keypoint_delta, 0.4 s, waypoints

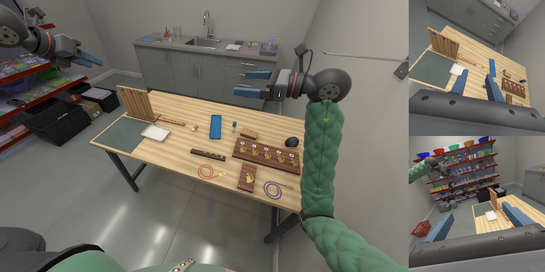R 122 216 448, -88 16 44, 45 -1 89, 110. L -385 198 556, 32 63 71, 95 -22 -23, 40. Camera 754, 0 71 71, 100 0 0

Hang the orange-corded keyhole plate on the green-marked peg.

R501500499500499500500499500 L565608530571477427595518440
